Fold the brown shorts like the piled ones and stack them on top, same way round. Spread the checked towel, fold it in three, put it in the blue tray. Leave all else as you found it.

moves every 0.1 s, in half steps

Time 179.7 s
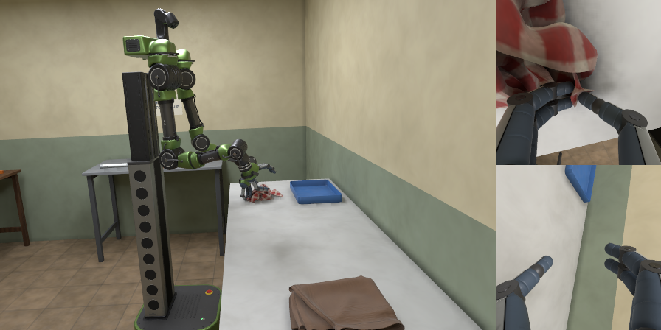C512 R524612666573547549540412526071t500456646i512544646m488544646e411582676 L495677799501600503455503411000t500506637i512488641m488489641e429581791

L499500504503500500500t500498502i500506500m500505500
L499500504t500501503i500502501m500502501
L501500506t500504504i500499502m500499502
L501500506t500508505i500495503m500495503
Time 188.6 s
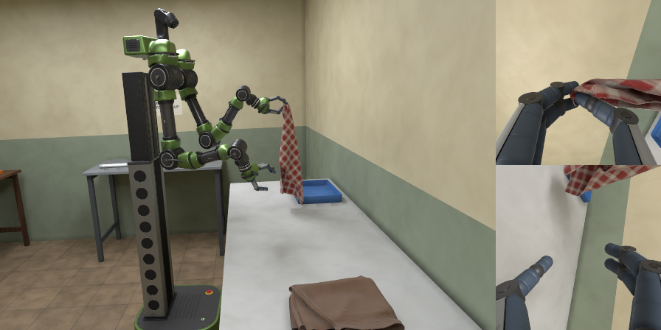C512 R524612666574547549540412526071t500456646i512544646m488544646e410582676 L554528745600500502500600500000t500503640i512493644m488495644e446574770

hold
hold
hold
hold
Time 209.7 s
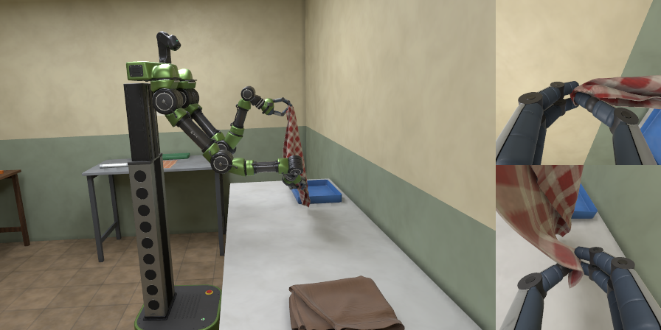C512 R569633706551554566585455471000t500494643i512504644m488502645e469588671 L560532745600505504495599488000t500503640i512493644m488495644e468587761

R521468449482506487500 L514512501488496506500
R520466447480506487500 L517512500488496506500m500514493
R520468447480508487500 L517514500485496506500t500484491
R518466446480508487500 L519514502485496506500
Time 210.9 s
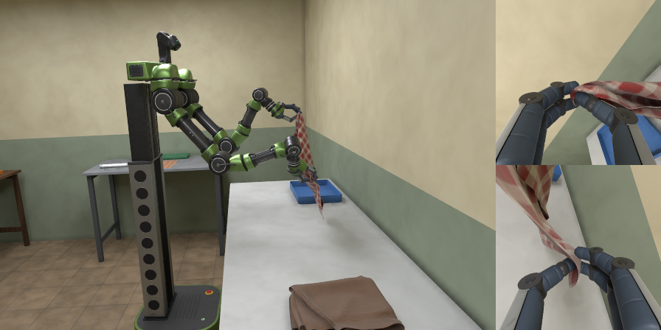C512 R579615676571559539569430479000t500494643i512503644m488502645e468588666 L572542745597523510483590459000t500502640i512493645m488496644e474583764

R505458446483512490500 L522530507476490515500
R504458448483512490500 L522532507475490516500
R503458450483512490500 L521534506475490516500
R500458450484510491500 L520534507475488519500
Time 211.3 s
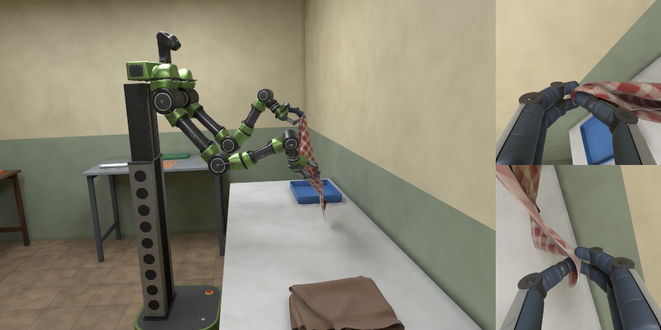C512 R581608666577558528563424482000t500494643i512503644m488502645e468588664 L576548746593534512478580445000t500502640i512493645m488496644e476582766

R499460452484510491500 L520534507474488521500
R497460450486510492500 L518534509473488522500
R497460455487510490500 L518536509471486521500
R495460456487510490500 L516538509471486521500
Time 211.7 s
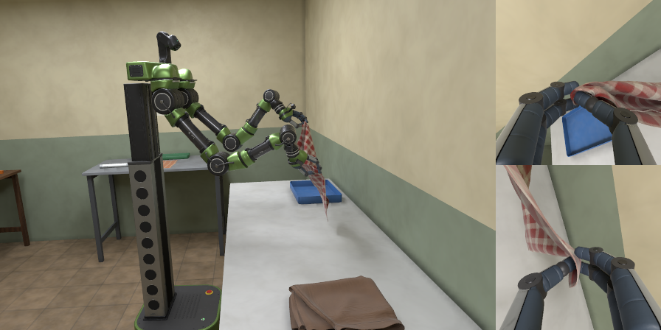C512 R581601657581555518558420485000t500494643i512503644m488502645e467588663 L580555747587548512473567431000t500502640i512492645m488496643e479579768

R496462459486512492500 L513538510472484524500
R495462461488512493500 L510538510472484527500m500514493
R493464462488510493500 L508536509472484527500
R492466464490508493500 L507536508471484525500
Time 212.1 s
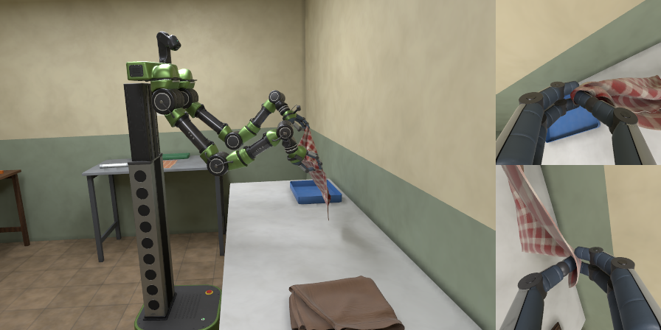C512 R581594649585552508553416489000t500494643i512503644m488502645e467588662 L583563749576564511472548417000t500502640i512493645m488497643e482577771

R491468466490508493500 L504534508472484527500
R491470468490508493500 L500534507472484527500
R492470471491508496500 L498532509474484528500
R492472474491508496500 L497530508474482528500
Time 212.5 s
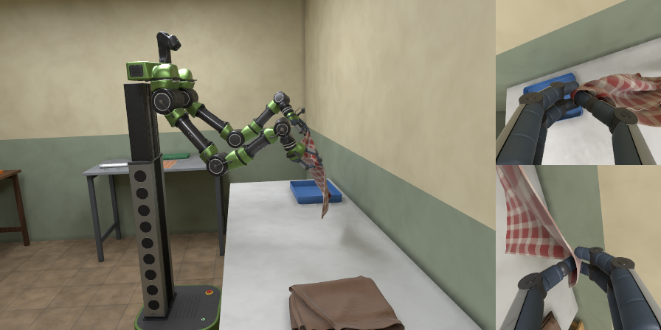C512 R580589643587549501549413491000t500494643i512503644m488502645e466588661 L583570750563577506474528408000t500502640i512493645m488497643e484575774

R491472476492508494500 L495526506474482528500
R490476477494508495500 L494526505474484528500
R491478478494506495500 L492524507475484529500
R492480481495506496500 L491520506475484529500
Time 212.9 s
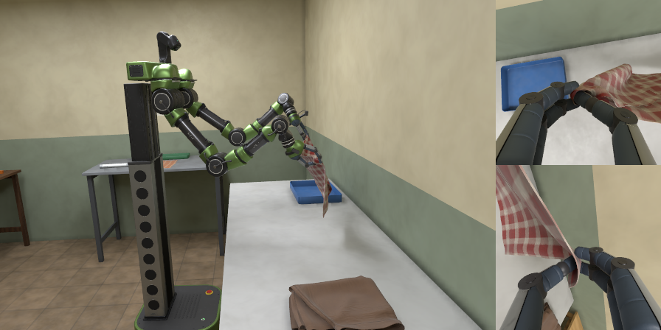C512 R578585638588547495546412492000t500494643i512504644m488502645e466589660 L582575750549587499481510402000t500502640i512493645m488497643e486573777

R492480484495504496500 L491516506477484527500
R492482487495504496500 L489514504478486526500
R493484490495504496500 L489514504479486524500
R493486490497504498500 L489512504482488524500
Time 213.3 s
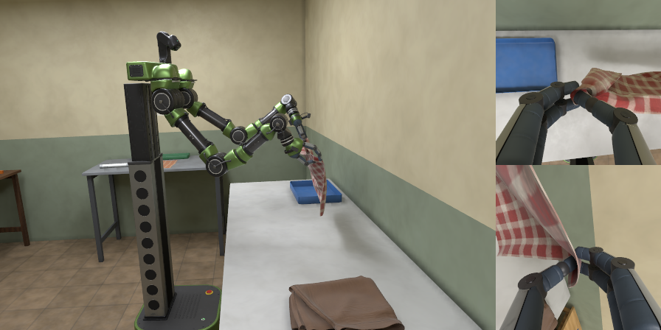C512 R578582636589545492544411494000t500494643i512504644m488502645e466589660 L580578751534593491490494401000t500502640i512492645m488497643e488571780

R493488492497504498500 L488508503482488524500
R495490494 L489504502483490522500
R496492495 L489504502484490521500
R495494496 L490502503487490518500
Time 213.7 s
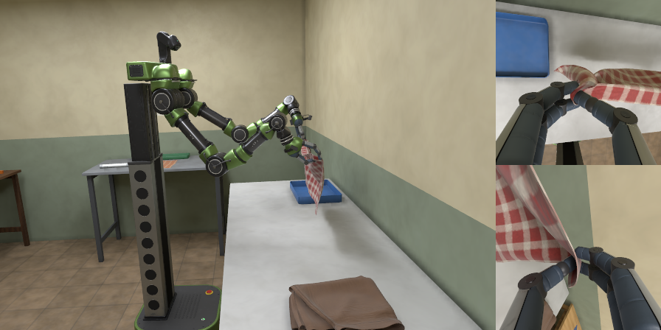C512 R577581634589544490544410494000t500494643i512504644m488502645e466589659 L579579751522596483498483401000t500502640i512492645m488497643e490569782

R495494496498502499500 L490502503489492514500
R496496499
L494500501496498505500
L496498502
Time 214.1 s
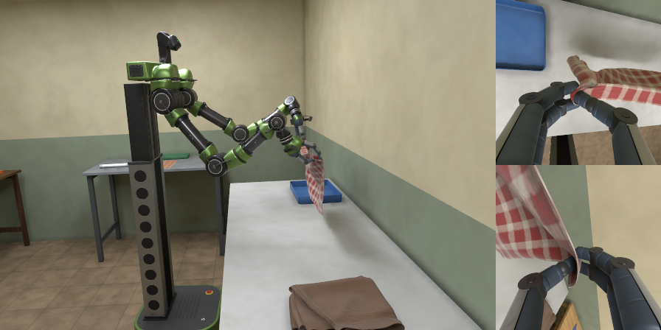C512 R577580634589544489543410494000t500494643i512504644m488502645e466589659 L578580751518596480502479402000t500502640i512492645m488497643e490569783

hold
hold
hold
hold
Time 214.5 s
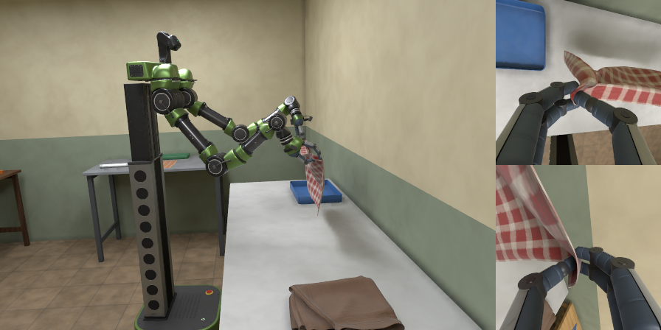C512 R577581634589544489543410494000t500494643i512504644m488502645e466589659 L578580751517596480502479402000t500502640i512492645m488497643e490569783

hold
R498498503
hold
hold
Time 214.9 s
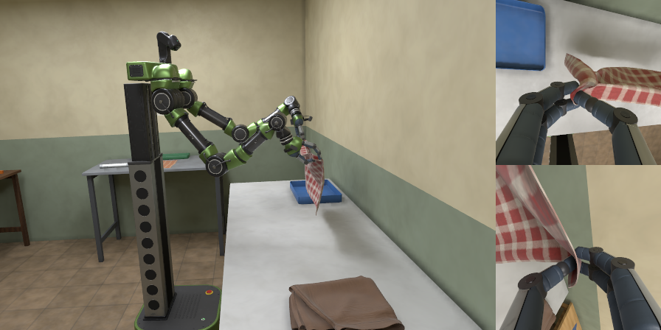C512 R577581634589544489543410494000t500494643i512504644m488502645e466589659 L578580751518596480502479402000t500502640i512492645m488497643e490569783

hold
hold
hold
hold
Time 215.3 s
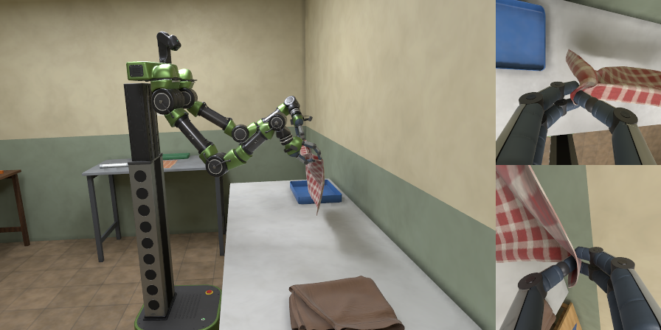C512 R577581634589544489543410494000t500494643i512504644m488502645e466589659 L578580751518596480502479402000t500502640i512492645m488497643e490569783

hold
hold
hold
hold
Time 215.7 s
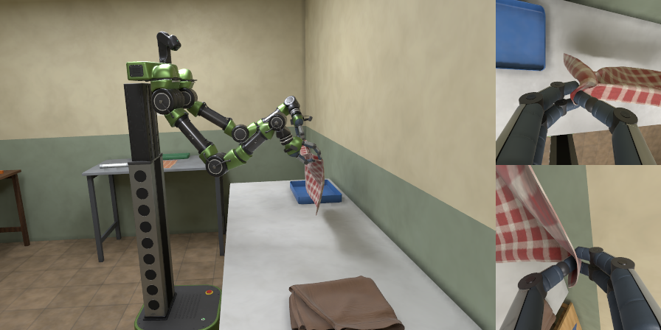C512 R577581634589544489543410494000t500494643i512504644m488502645e466589659 L578580751518596480502479402000t500502640i512492645m488497643e490569783

hold
hold
hold
hold
